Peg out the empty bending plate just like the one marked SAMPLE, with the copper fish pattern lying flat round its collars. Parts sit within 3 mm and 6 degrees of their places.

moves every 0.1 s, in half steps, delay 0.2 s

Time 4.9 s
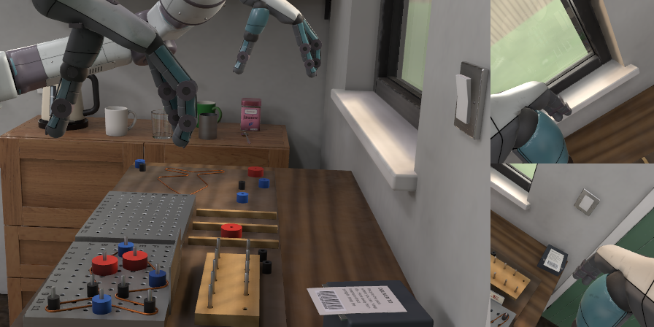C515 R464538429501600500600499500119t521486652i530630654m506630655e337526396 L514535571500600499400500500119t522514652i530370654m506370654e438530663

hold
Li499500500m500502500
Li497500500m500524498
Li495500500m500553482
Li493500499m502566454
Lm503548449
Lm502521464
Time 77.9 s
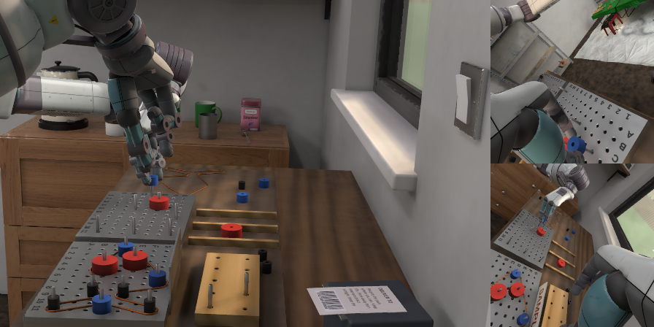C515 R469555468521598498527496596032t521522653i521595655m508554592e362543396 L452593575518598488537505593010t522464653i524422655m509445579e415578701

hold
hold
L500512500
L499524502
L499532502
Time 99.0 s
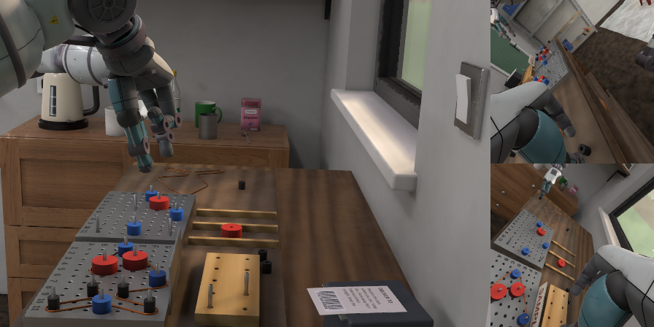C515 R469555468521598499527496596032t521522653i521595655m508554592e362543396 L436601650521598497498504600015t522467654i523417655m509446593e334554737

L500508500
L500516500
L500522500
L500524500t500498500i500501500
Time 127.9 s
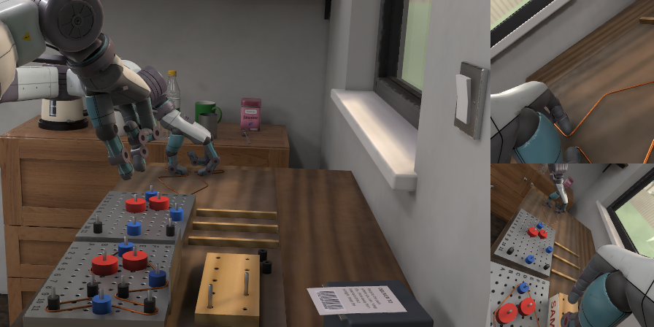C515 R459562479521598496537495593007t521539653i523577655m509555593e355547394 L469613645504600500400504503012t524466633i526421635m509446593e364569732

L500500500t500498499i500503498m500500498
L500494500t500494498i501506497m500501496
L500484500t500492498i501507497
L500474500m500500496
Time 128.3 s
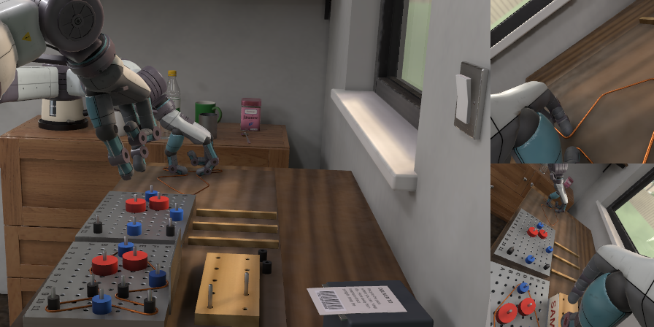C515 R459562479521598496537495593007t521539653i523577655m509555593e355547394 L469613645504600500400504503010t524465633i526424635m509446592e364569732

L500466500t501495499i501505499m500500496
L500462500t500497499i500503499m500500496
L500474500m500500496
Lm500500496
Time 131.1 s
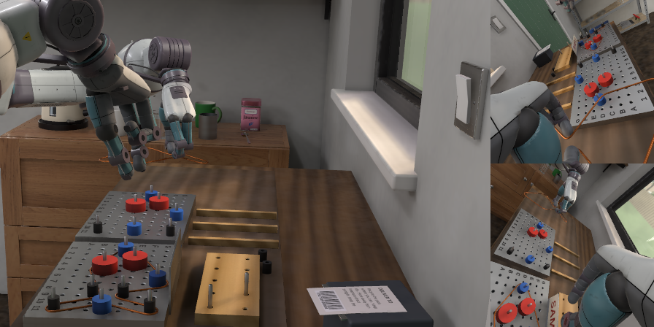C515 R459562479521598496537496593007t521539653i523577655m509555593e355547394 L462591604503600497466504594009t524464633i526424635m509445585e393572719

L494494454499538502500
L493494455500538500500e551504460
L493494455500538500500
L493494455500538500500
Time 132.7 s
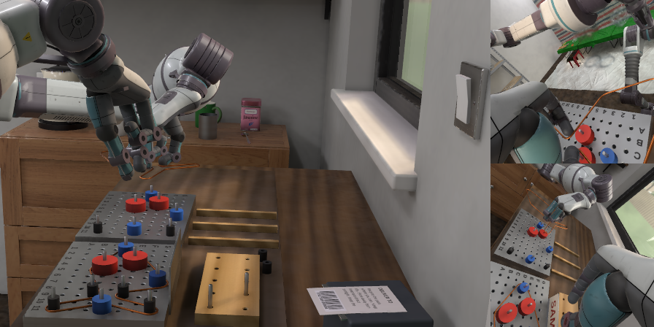C515 R459562479521598496537496593007t521539653i523577655m509555593e355546394 L455588565499600494570505571009t524464633i526424635m509445585e434578676

L493502455502538501500
L494504454500538500500
L494504454500538500500e526474435
L491506454500538500500e526444447
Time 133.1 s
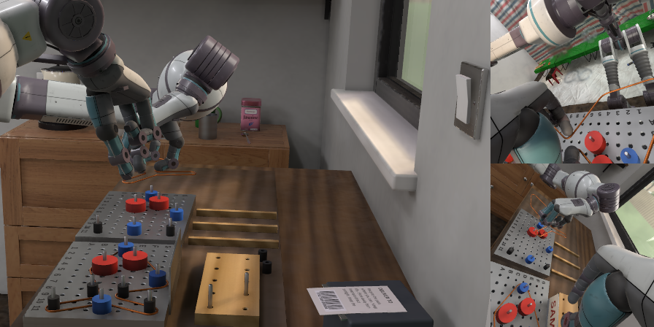C515 R459562479521598496537496593007t521539653i523577655m509555593e355546394 L454588556497600495587506549009t524464633i526424635m509445585e441578661

L493506455501538498500e522434452
L493512455501536498500e519448445
L494514454500536500500e516452443
L493524455500536500500e513458443
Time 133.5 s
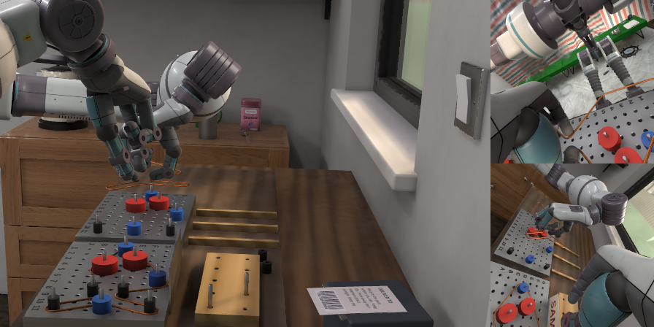C515 R459562479521598496537496593007t521539653i523577655m509555593e355547394 L452589546495600496597506523009t524464633i526424635m509445585e447569648

L492530463500532500500e510466451
L495534477500520500500e506486467
L499528492
L500516500
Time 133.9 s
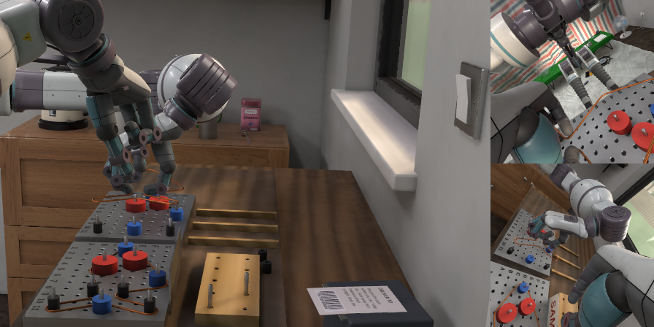C515 R459562479521598496537496593007t521539653i523577655m509555593e355546394 L450594537494600497600506497009t524464633i526424635m509445585e450561636

L500506503498500499500t501498499m500500501
L500500500i501504498m500500499
Lm500500498
Lm500500497
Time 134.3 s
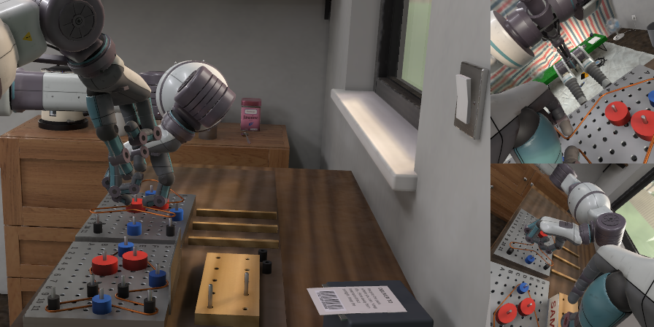C515 R459562480521598496537496593007t521539653i523577655m509555593e355546394 L450598536494600497600506494009t524464633i526424635m509445585e450562635

hold
L500502500501500498500m500500498
L500504500500502497500
L501510498500504497500
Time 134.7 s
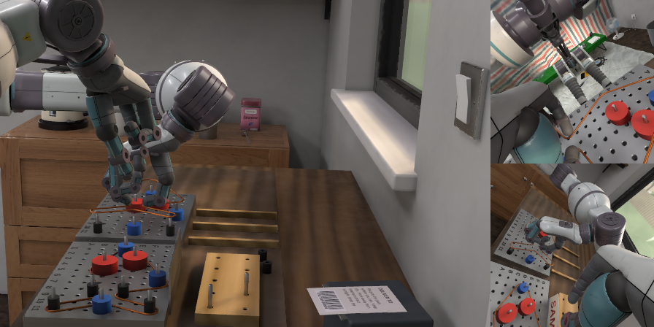C515 R459562479521598496537495593007t521539653i523577655m509555593e355546394 L450598536494600497600505494009t525464633i527424635m509445582e450562635

L500516500
L500518500
L500516500
L500514500
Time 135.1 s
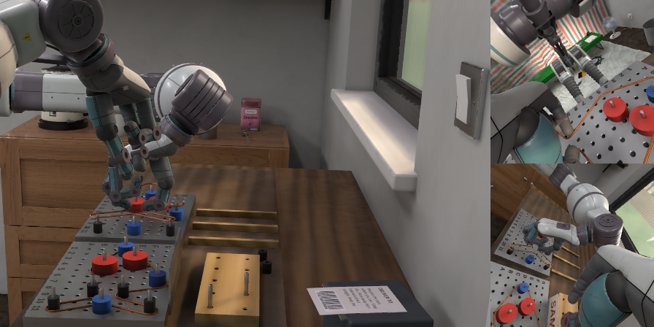C515 R459562479521598496537495593007t521539653i523577655m509555593e355546394 L450601536496600497600504492009t525464633i527424635m509445581e450563635

L500512500
L500514500
L500518500e499504504
L500522500
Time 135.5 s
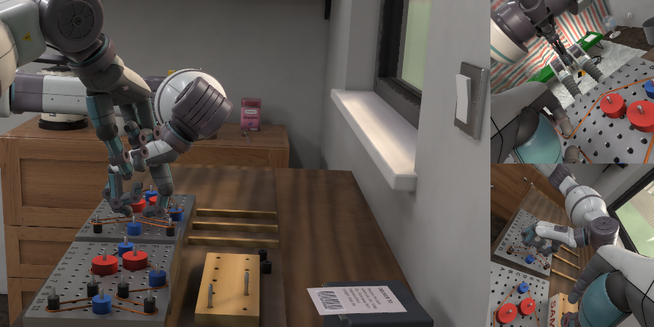C515 R459562479521598496537495593007t521539653i523577655m509555593e355546394 L450604536496600497600504492009t525464633i527424635m509445581e450565635

L500526500m500500501
L500526500i500504499
Lt499498501m500500502
Lm500500502
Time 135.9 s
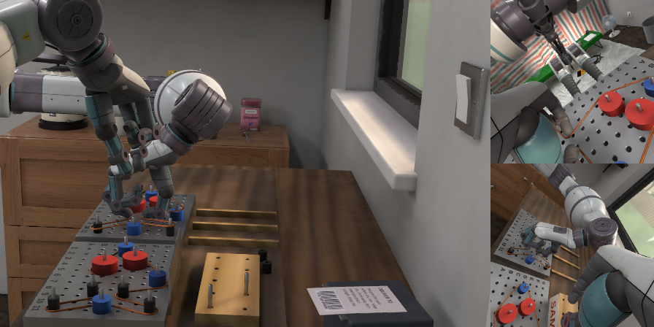C515 R459562480521598496537495593007t521539653i523577655m509555593e355547394 L450606536496600497600503492008t525463631i527423635m509445582e450565635

Lm500500502
Lm500500502
L500510497
L498504499
L500496500
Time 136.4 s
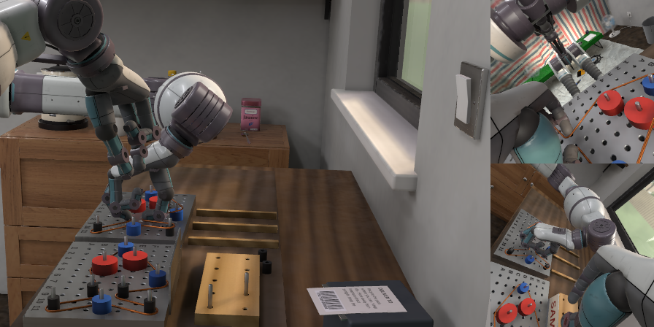C515 R459562480521598496537495593007t521539653i523577655m509555593e355547394 L450606536496600497600503492008t525463631i526423635m509445584e450565635

L500486500
L501480498t500498500
L500480500t500496499i501505498
L500486500
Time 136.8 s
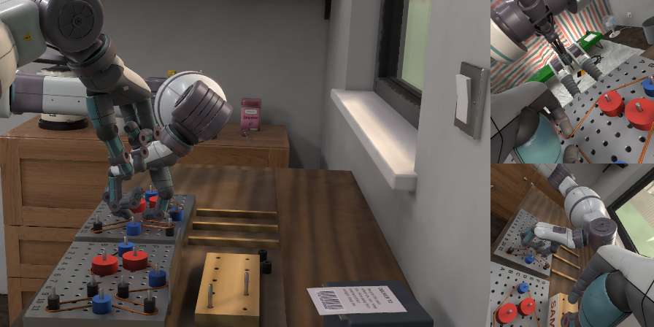C515 R459562479521598496537495593007t521539653i523577655m509555593e355547394 L450605536496600497600504492008t524463633i526424636m509445585e450565635

hold
hold
hold
L500500500499498504500e499498502
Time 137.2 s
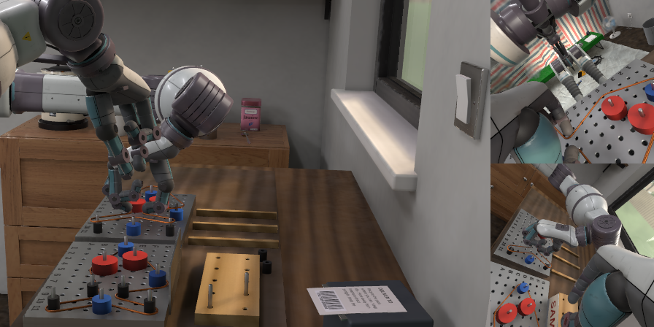C515 R459562479521598496537495593007t521539653i523577655m509555593e355547394 L450602536496600497600504492009t524463633i526424636m509445585e450564635

L502502501500496507500
L503504502501496506500
L502508501
L500504500
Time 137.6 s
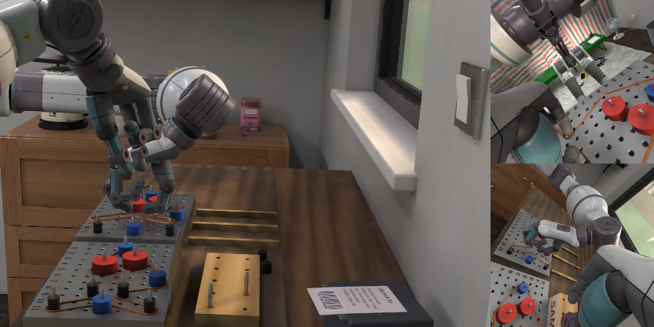C515 R459562479521598496537495593007t521539653i523577655m509555593e355546394 L451602536493600496600507494009t524463633i526424636m509445585e450564635

hold
hold
hold
L500502500
L500506500
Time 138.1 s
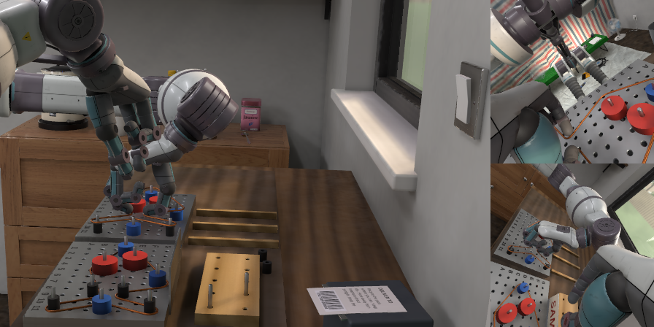C515 R459562479521598496537495593007t521539653i523577655m509555593e355546394 L451603536492600497600508495009t524463633i526424636m509445585e450565635

L500512500
L500516500
L500518500
L500516500
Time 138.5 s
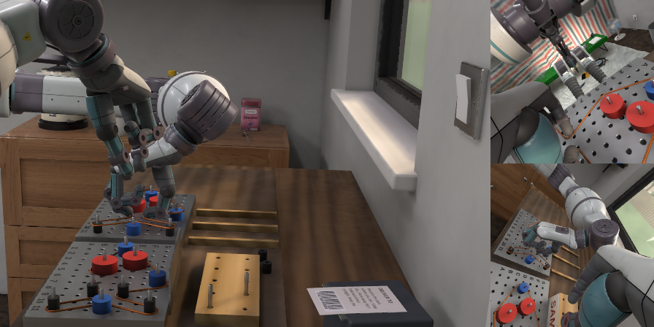C515 R459562479521598496537495593007t521539653i523577655m509555593e355546394 L451604536492600497600508495008t524463633i526424636m509445585e450565635

L500512500
L500512500
L500512500
hold
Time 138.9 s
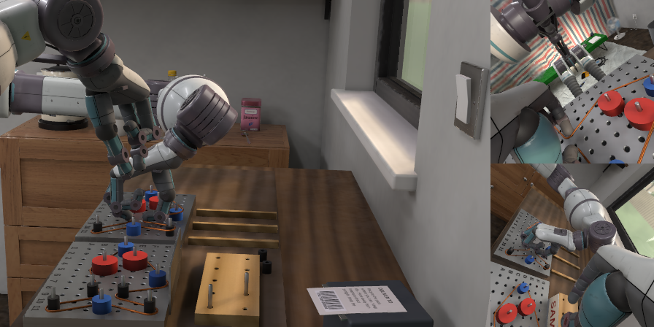C515 R459562480521598496537495593007t521539653i523577655m509555593e355546394 L451606536493600497600507495008t524463632i526423636m509445585e449567635

Lt501496500i500504499
hold
L500504500
L500498500
L500490500e502488501
L500480500
L500478500
L498482499
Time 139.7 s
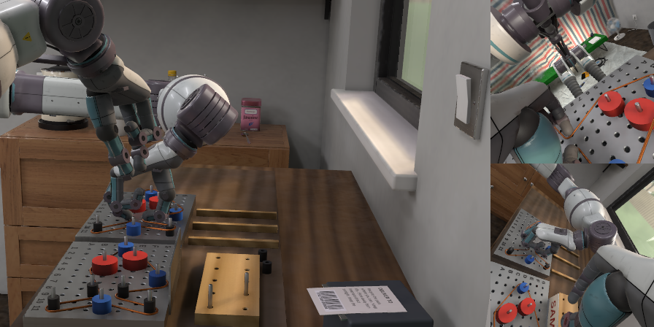C515 R459562479521598496537495593007t521539653i523577655m509555593e355546394 L451605536492600497600508495008t524462633i526423637m509445585e450566635

L500490500
L500496500
hold
hold
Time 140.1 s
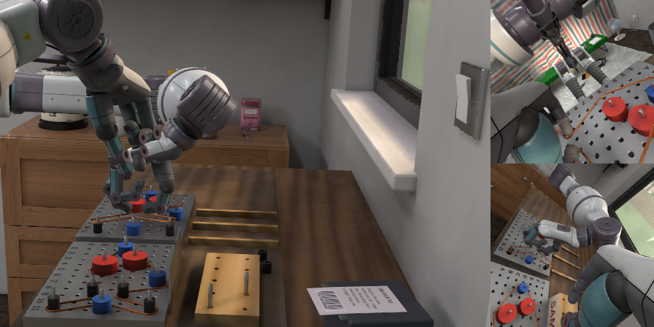C515 R459562479521598496537495593007t521539653i523577655m509555593e355547394 L451602536492600497600507495008t524462633i526423637m509445585e450564635

L502502501498504506500e501496496
L504504501499506509500e501488496
L503504500500504507500e501484496
L501504498e500482500
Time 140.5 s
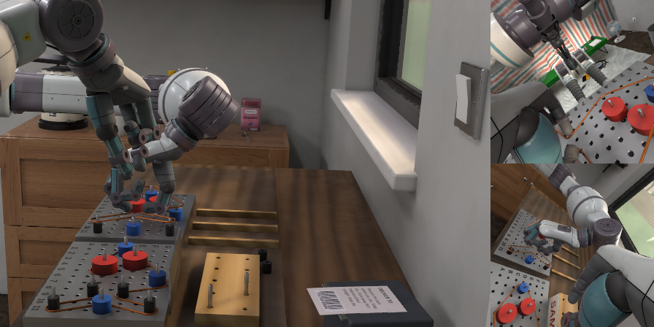C515 R459562480521598496537495593007t521539653i523577655m509555593e355546394 L451602536490599496599510493008t524462633i526423637m509445585e450564635

Le500488500
hold
hold
hold
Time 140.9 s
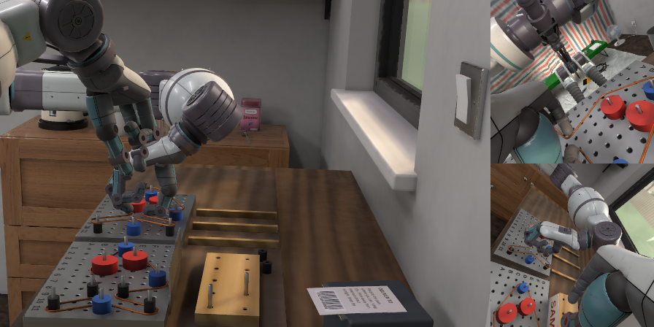C515 R459562479521598496537495593007t521539653i523577655m509555593e355546394 L451602536487599496599512492008t524462633i526423637m509445585e450561634

L500498500
L500498500500498500500
L500500500
L500504500
L500508500
L500512500
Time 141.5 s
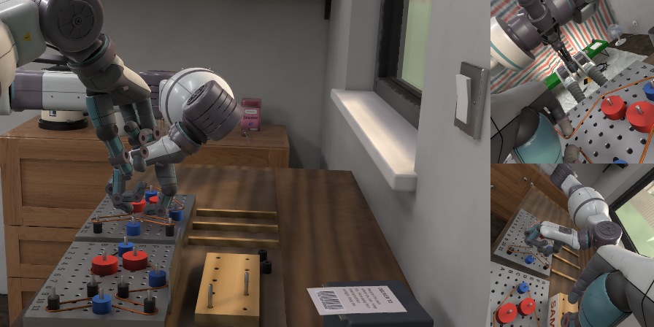C515 R459562479521598496537495593007t521539653i523577655m509555593e355546394 L451602536487599496599512493008t524462633i526423637m509445585e450561634

L500516500
L500518500
L500516500
L500512500
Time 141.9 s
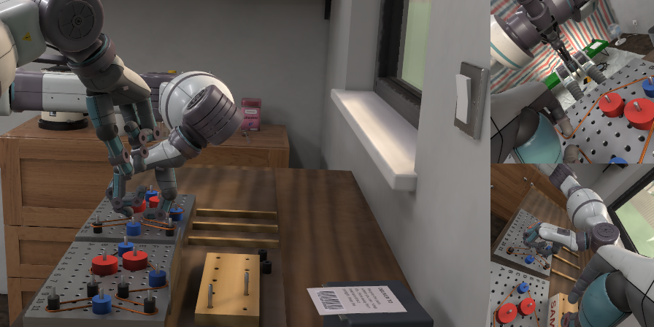C515 R459562479521598496537495593007t521539653i523577655m509555593e355546394 L451605536487599496599512493008t524462633i526423637m509445585e450563635

L500508500
hold
hold
L500500500e501494498
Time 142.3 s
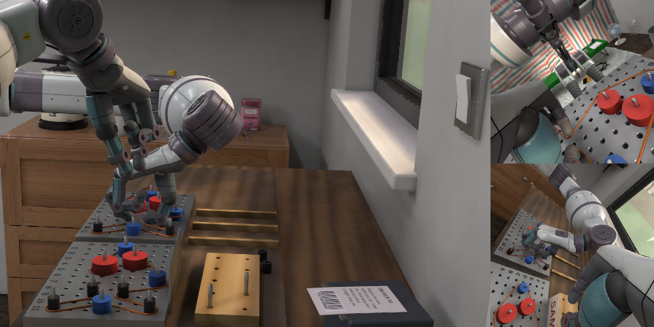C515 R459562479521598496537495593007t521539653i523577655m509555593e355546394 L451607536487599496599512493008t525463633i526424636m509445585e450564634

L500492500e500490503
L500484500e501488498
L500478500e500488500
L500478500e500488500
L500484500e500492500
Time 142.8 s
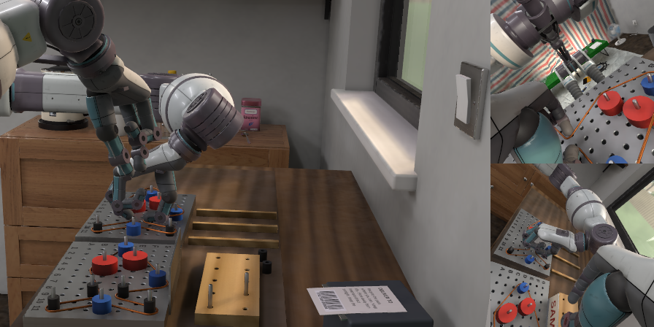C515 R459562479521598496537495593007t521539653i523577655m509555593e355546394 L451605536487599496599512493008t525463633i526424636m509445585e450562635

L500490500
hold
hold
hold
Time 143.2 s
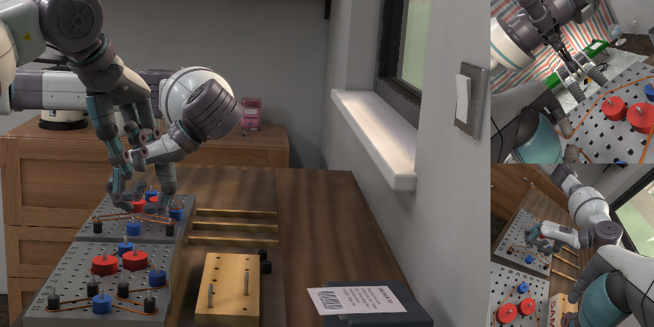C515 R459562479521598496537495593007t521539653i523577655m509555593e355546394 L451601536487599496599512493008t525463633i526424636m509445585e450560635

L500502500500502500500
L500504500
L500506500498502499500
hold
L500502500
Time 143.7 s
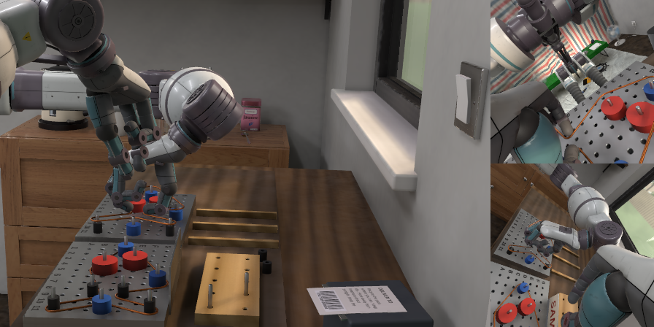C515 R459562479521598496537495593007t521539653i523577655m509555593e355546394 L451602536487599496599512492008t525463633i526424636m509445585e450561634

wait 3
L502502501
hold
L500502500
L500502500
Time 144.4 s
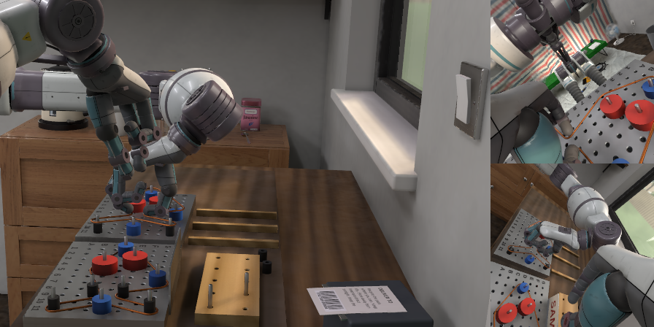C515 R459562479521598496537495593007t521539653i523577655m509555593e355546394 L451603536488599495599512491008t525463633i526424636m509445585e450561635

L500504500
L500504500
L500504500
L500504500
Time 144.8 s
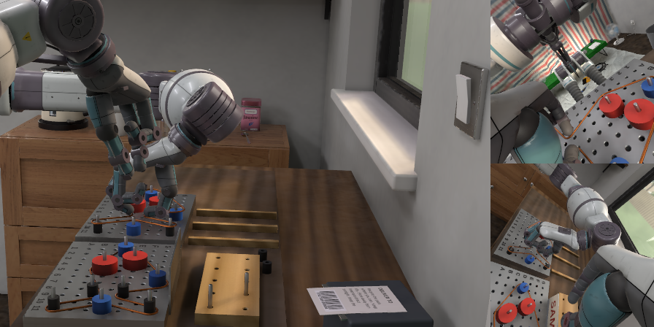C515 R459562479521598496537495593007t521539653i523577655m509555593e355546394 L451603536488599495599512491008t525463633i526424636m509445585e450562635

L500504500
L500504500
hold
hold
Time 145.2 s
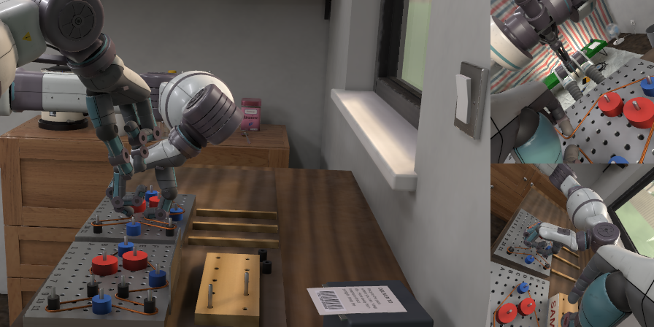C515 R459562479521598496537495593007t521539653i523577655m509555593e355546394 L451604536488599495599512491008t525463633i526424636m509445585e450562635

hold
L500502500
L500506500
L500508500
L500508500
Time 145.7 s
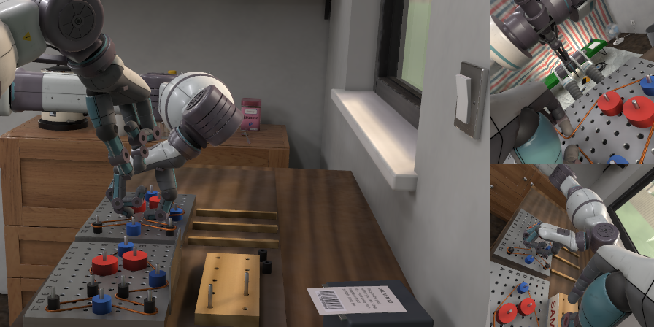C515 R459562479521598496537495593007t521539653i523577655m509555593e355546394 L451605536488599495599512491008t525463633i526424636m509445585e450563635

L500506500
L500506500
L500506500
L500506500
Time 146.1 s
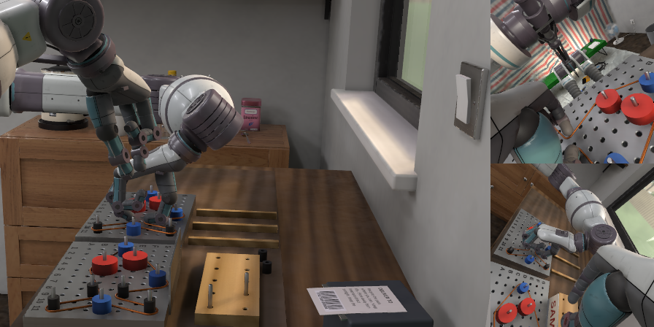C515 R459562479521598496537495593007t521539653i523577655m509555593e355546394 L451606536488599495599512491008t525463633i526424636m509445585e450564635

hold
hold
hold
L497502500t500498499i500502499
Lt500501500i500501500e500494503
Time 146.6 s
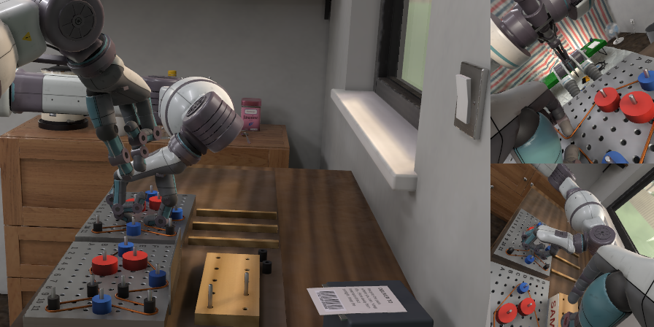C515 R459562479521598496537495593007t521539653i523577655m509555593e355546394 L451607536488599495599512491008t525463633i526424636m509445585e450564635

Li500499500
hold
Lt500502500i500498500
Li500498500
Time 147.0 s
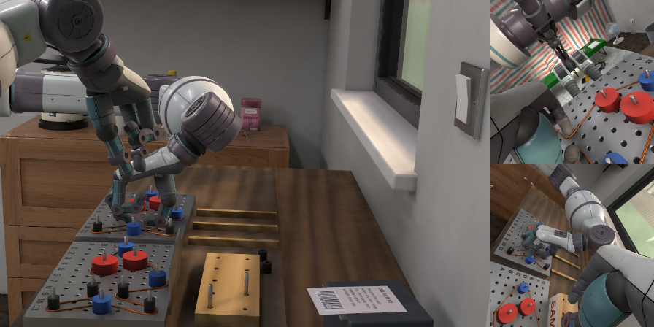C515 R459562479521598496537495593007t521539653i523577655m509555593e355547394 L451608536488599496599512491009t525463633i526423636m509445585e450564635

Lt500506501i499495500
Lt500509500i499491499m500500504
Lt500512502i499491499m500500506
Lt499512502m500500506
Lt500509501
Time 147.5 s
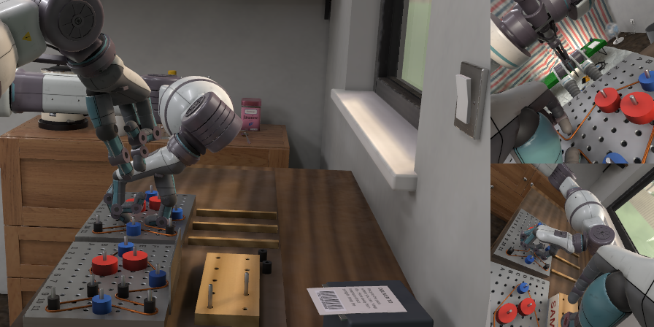C515 R459562479521598496537495593007t521539653i523577655m509555593e355547394 L451608536488599496599512491016t525468633i525417636m509445586e450563635

R503502500 Lt500506500m500500502
R512504497 L500490500t500503500
R526510494 L502472501t500501500
R544518490500500497500 L503448507499496502500t500497501e499474509
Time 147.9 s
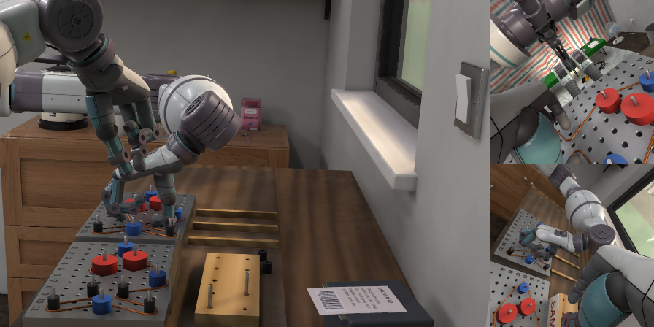C515 R459562479521598496537495593007t521539653i523577655m509555593e355547394 L451607536488599495599511491029t524478633i525412636m509446592e450563635

R562524485501500496500 L501432516499490502500t500494500e497464522
R576530483502500494500 L503430534498478499500t500494500e491464550
R583540480500502493500 L506442551498468499500e483474579
R587546481499502492500 L509456560497464500500t500498500e477482591
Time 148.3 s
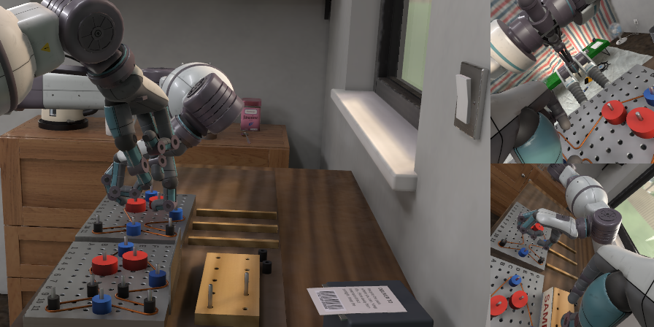C515 R468565477522597497537495593007t521539653i523577655m509555593e359545395 L451597538488599495599512494027t524476634i525412636m509446593e449558637

R584550482501500491500 L507462562497464500500e471486595
R580556481501500491500 L507468559497464500500e468492593
R576564480500502493500 L505472558497464498500e464492592
R568568484500502493500 L505474558497464498500e461486585
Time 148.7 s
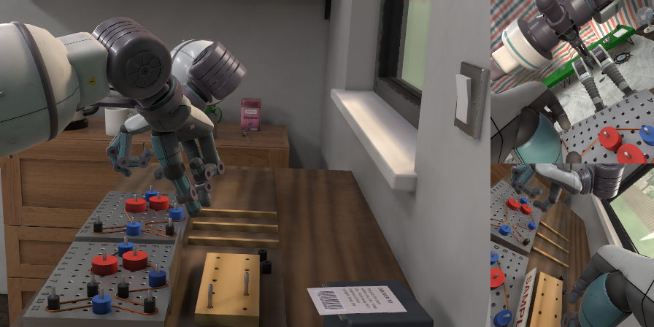C515 R486575473527596497537492593007t521539653i523577655m509555593e368545398 L452587549491599491598511519023t524472633i525412636m509446593e445553655

R553570488499500494500e527518507 L506474561498464499500
R532566493499500494500 L505476558498464499500
R515562496t500502500i500498500 L505478558497464498500
R507544497t500505500i501495500 L505478558497464498500e446494582
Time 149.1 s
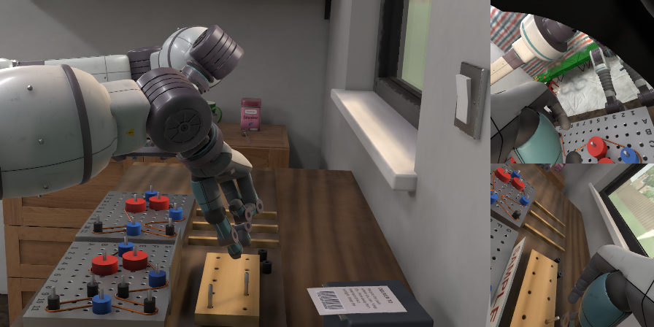C515 R500589470530595497537491593007t521539653i523577655m509555593e375548400 L454581561496599488589509544023t524472633i525412636m509446593e437551673

R500532500t500505500i501495500 L504480560498464499500e445490577
R500516500t500505500i501494500 L505480558498464499500e443490573
Rt500505500i501495500 L505482558498464496500e440488567
Rt500504500i501495500e502492501 L505482558498464496500
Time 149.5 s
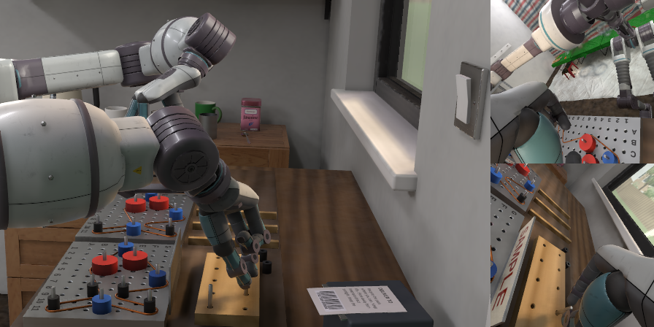C515 R502599469531595497537491592001t522543653i524573655m509555593e376551400 L455576574501599486574509566023t524472633i525412636m509446593e426549690

Rt500505500i501494500 L505482558500464497500
Rt500502499i500496499m500500499 L505486558500464497500e441498556
Rt501506498i501493497m500500496 L508480555500464497500e436488555
Rt501507497 L505484555500464497500e433488553
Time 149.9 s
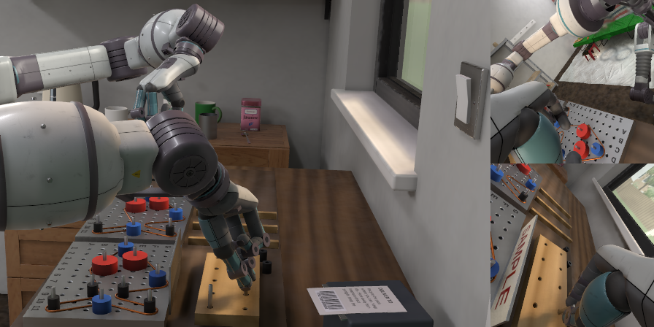C515 R502600469531595497537491592000t521546654i525569656m509555593e376551400 L456573586507599486554508584023t524472633i525412636m509446593e414548704

Rt501509497i501492497m500500496 L504482557500464497500
Ri501492498m500500496 L505482558501464496500
Rt501508498m500500496 L505490558502464497500
Rm500500496 L508486555501464496500
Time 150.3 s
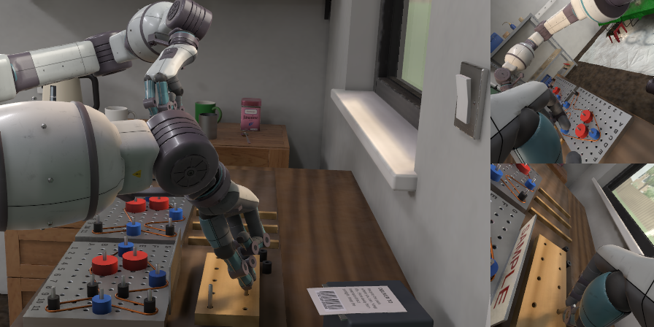C515 R503599469532595497537490592000t521547653i525568655m509555589e376550400 L458568598513599488530507595023t524472633i525412636m509446593e400545715

R500500500 L507486556500464497500
Rm500500496 L505484555501464498500
L505486555502464497500e445492525
Rm500500496 L505486555502464497500
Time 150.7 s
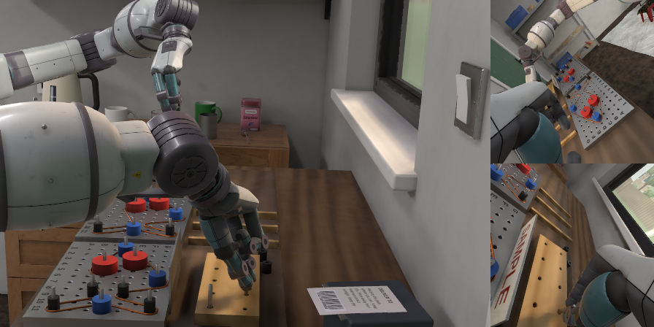C515 R503600469532595497537490592000t521547653i525568655m509555584e376550400 L460566610517598493504506600023t524472633i525412636m509446593e387546722

L507486556502464497500
L507488552502466497500
L506490543502472497500
L501494526501482498500
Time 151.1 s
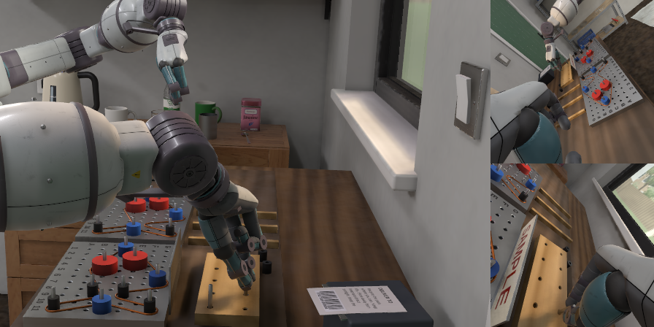C515 R502600469532595497537490592000t521547653i525568655m509555579e376550400 L461563623520598499477505597023t524472633i525412636m509446593e376545728

hold
hold
L501500498
hold
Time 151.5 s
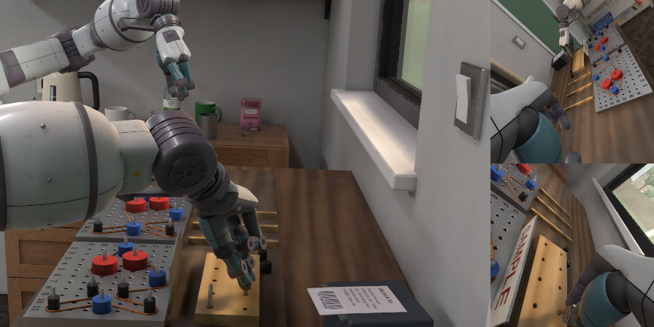C515 R502600469532595497537490592000t521547653i525568655m509555579e376550400 L461562629520598503464505593023t524472633i525412636m509446593e371546730

R500496500
R500492500
R500488500
R500484500
